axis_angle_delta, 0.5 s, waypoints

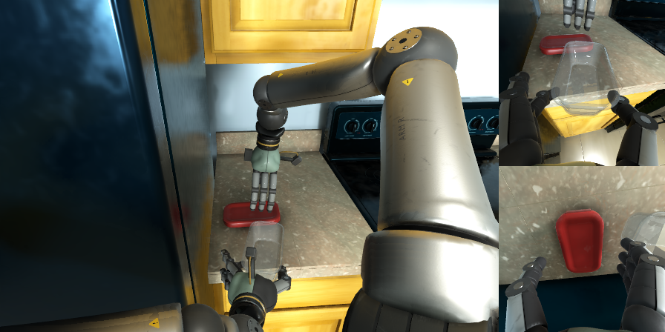R 500 -566 1008, 7 8 -99, -67 74 1, 115, tips 0 -67 145, 23 66 147, 0 66 147, -23 66 147. L 360 -392 954, 47 -78 -42, -86 -52 1, 72, tips 0 50 145, 23 -84 143, 0 -40 146, -23 -84 143. Camera 113 -73 1453, 57 -65 -50, -76 -66 0

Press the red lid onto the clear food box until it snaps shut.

right position: 2.2 1.8 -5.6; rotation: -0.69 0.72 -0.02 11.8; gripper: 10.6; thumb: 0.0 0.5 0.1; index: 0.0 -0.3 0.0; middle: 0.0 -0.2 0.1; ring: 0.0 -0.2 0.1
left position: 0.1 0.0 0.0; gripper: 5.8; thumb: 0.0 -1.5 -0.1; index: 0.0 0.0 0.0; middle: 0.0 2.5 -0.5; ring: 0.0 0.0 0.0
